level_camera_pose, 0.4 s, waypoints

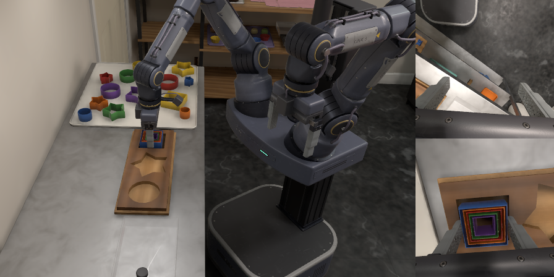R -146 793 1068, 0 100 0, 1 0 -100, 68. L 208 542 747, 0 100 0, 54 0 -84, 110. Base. Camera 833, 3 60 80, 100 -4 0
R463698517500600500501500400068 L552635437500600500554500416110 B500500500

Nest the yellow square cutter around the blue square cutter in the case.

R464699517500600500500500400078 B500500501
